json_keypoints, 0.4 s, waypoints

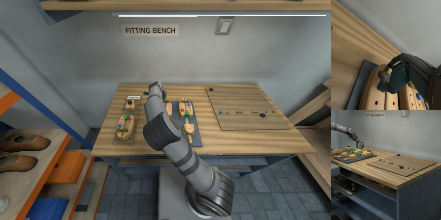R 581 177 61, -1 0 -100, 92 -40 -1, 11, tips 14 22 91, 15 54 92, 6 38 53. Base. Head 0 49. Camera 17 160 624, 65 0 -76, 0 -100 0
{"arm": {"points": [582.1, 177.1, 181.4, 566.8, 183.3, 61.5, 595.1, 171.1, 61.2], "thumb": [13.8, 22.3, 90.6], "index": [15.1, 54.0, 92.5], "middle": [5.7, 37.5, 52.8]}, "base": [0.0, 0.0, 0.000], "head": [0.001, 0.862]}

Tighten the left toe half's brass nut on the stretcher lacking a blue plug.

{"arm": {"points": [583.2, 179.3, 181.1, 568.4, 170.4, 61.3, 596.3, 186.2, 61.0], "thumb": [13.7, 22.5, 90.6], "index": [14.1, 57.0, 91.5], "middle": [5.7, 37.5, 57.8]}, "base": [0.0, 0.1, 0.000]}
